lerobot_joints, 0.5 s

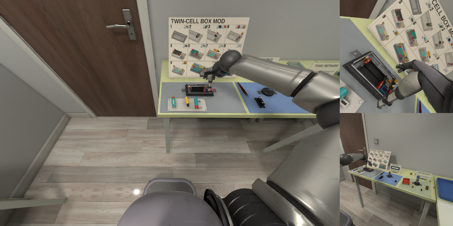R joints 127 47 52 93 -92 -52 46, 594 -190 63, 0 0 -100, 100 1 0, 81, tips 12 -10 103, 20 89 104, 5 85 105, -8 34 56. Torso joints 595. Base. Camera 123 -1 455, 58 1 -82, 1 -100 0
{"j1.pos": 127.3, "j2.pos": 47.3, "j3.pos": 51.8, "j4.pos": 93.1, "j5.pos": -91.9, "j6.pos": -52.0, "j7.pos": 46.0, "grip.pos": 100, "thumb_x.pos": 12.4, "thumb_y.pos": -10.4, "thumb_z.pos": 103.2, "index_x.pos": 19.6, "index_y.pos": 89.2, "index_z.pos": 104.3, "middle_x.pos": 5.2, "middle_y.pos": 84.5, "middle_z.pos": 105.5, "ring_x.pos": -8.3, "ring_y.pos": 33.7, "ring_z.pos": 55.5, "t1.pos": 594.7, "forward.pos": 0.0, "left.pos": 0.0, "turn_left.pos": 0.0}

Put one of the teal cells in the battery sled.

{"j1.pos": 130.8, "j2.pos": 41.8, "j3.pos": 49.0, "j4.pos": 99.6, "j5.pos": -98.7, "j6.pos": -58.9, "j7.pos": 71.0, "grip.pos": 70, "thumb_x.pos": 12.6, "thumb_y.pos": 7.1, "thumb_z.pos": 104.5, "index_x.pos": 19.7, "index_y.pos": 72.2, "index_z.pos": 105.4, "middle_x.pos": 5.2, "middle_y.pos": 73.3, "middle_z.pos": 105.5, "ring_x.pos": -8.3, "ring_y.pos": 33.7, "ring_z.pos": 55.6, "t1.pos": 594.7, "forward.pos": 0.1, "left.pos": -0.1, "turn_left.pos": 0.0}
